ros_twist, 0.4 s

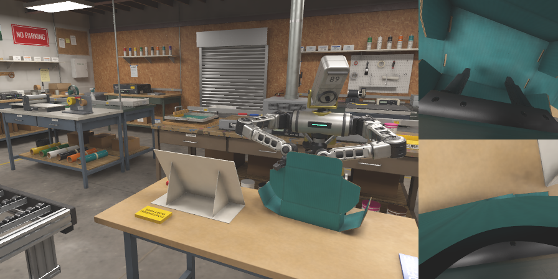R 489 -104 85, 21 -3 -98, -15 -99 0, 0. L 425 39 58, 13 -2 -99, -8 -100 1, 78. Base. Camera 1744 100 638, -89 -40 -23, -41 91 0

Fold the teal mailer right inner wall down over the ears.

right_twist: {linear: {x: 0.000, y: 0.000, z: 0.000}, angular: {x: 0.00, y: 0.00, z: 0.00}}
right_gripper: {position: 0.000}
left_twist: {linear: {x: -0.020, y: 0.084, z: 0.108}, angular: {x: -0.11, y: 0.08, z: 1.03}}
left_gripper: {position: 0.078}
cmd_vel: {linear: {x: 0.000, y: 0.000}, angular: {z: 0.000}}
